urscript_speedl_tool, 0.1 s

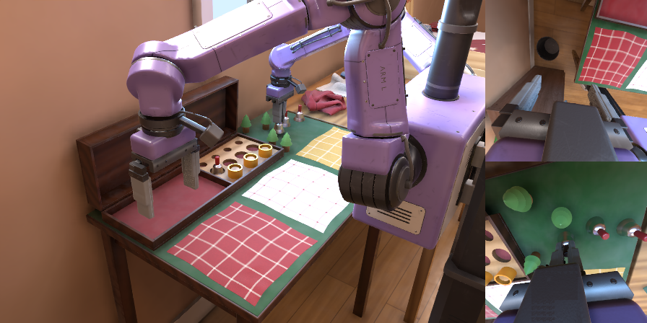R 125 637 1366, 0 100 0, 61 0 80, 12. L -120 424 611, 0 100 0, 61 0 79, 94. Base. Camera 692, 0 51 86, 100 0 0

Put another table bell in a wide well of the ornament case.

speedl(in_tool([-0.001, -0.005, -0.139, 0.00, 0.00, 0.00]), a=5) # right
rq_move(230) # right
speedl(in_tool([0.000, 0.000, 0.000, 0.00, 0.00, 0.00]), a=5) # left
rq_move(0) # left
set_base([0.000, 0.000, 0.00])
